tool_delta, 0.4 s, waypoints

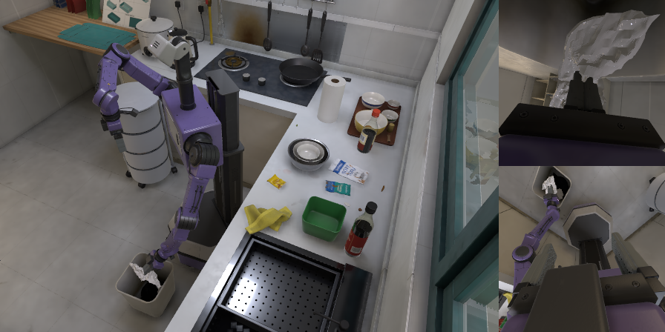R -523 915 1063, 0 100 0, -42 0 91, 94. L -517 1608 840, -69 66 -29, 39 1 -92, 5. Base. Camera 1899, 1 70 71, 100 -2 0

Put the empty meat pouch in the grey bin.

R501499500 L502499501500500500540 B500500499
